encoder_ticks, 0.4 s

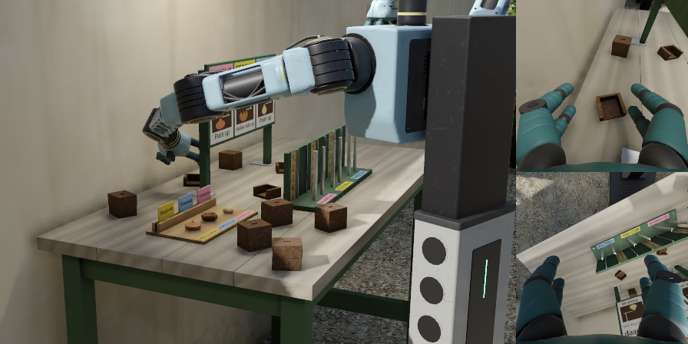R joints -1 130 24 112 -45 92 122, 370 -296 370, 0 0 -100, 0 100 0, 112, tips 19 -66 131, 19 66 131, -19 66 131, -19 -66 131. L joints 72 37 -92 58 -37 31 -162, 682 145 85, 50 -68 -53, -81 -59 0, 78, tips 19 47 131, 19 -47 131, -19 -47 131, -19 48 131. Torso joints 709. Base. Camera -871 1238 498, 73 -64 -24, -66 -75 0
2037,3525,2320,3322,1534,3093,3437,112,19,-66,131,19,66,131,-19,66,131,-19,-66,131,2864,2472,1004,2712,1622,2402,202,78,19,47,131,19,-47,131,-19,-47,131,-19,48,131,709,0,0,2048

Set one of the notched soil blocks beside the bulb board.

2037,3525,2320,3322,1534,3093,3437,112,19,-66,131,19,66,131,-19,66,131,-19,-66,131,2835,2394,1032,2619,1630,2447,146,78,19,47,131,19,-48,131,-19,-48,131,-19,48,131,709,0,0,2048
